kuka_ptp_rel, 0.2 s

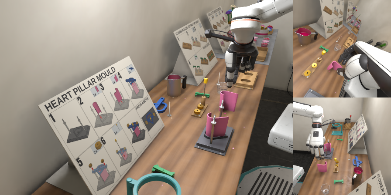R joints -53 -6 117 -66 111 95, 365 201 149, 1 1 -100, 29 -96 -1, 23, tips 21 44 177, 34 88 178, 9 89 178, -14 57 93, -30 55 85. Torso joints 338. Base. Camera 25 1139 560, 56 -69 -46, -77 -63 0

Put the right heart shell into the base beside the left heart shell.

PTP_REL {A1 2.81, A2 0.57, A3 1.42, A4 1.74, A5 0.22, A6 4.45}
GRIP(23.1)
